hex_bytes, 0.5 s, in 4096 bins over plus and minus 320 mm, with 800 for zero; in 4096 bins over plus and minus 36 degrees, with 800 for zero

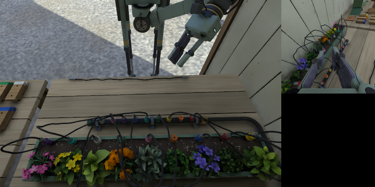R 115 327 351, -59 58 -56, -56 22 80, 24. Base. Camera 716, -2 83 55, 100 2 0

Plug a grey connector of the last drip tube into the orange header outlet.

5259BE68E5F74BEA3BCDC800800800
